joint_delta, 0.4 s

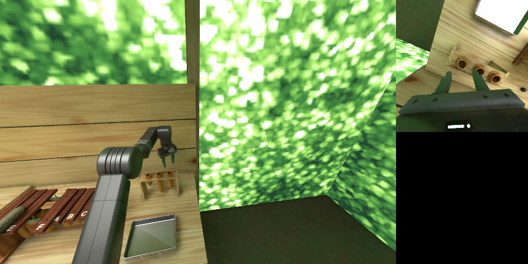R joints 70 63 28 0 88 -35, 247 -703 266, 0 0 -100, 57 82 0, 50. Torso joints 492. Base. Camera -142 -92 808, 27 -87 -41, -96 -30 0

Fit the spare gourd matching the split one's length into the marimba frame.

R500505513500482501500 B500500500
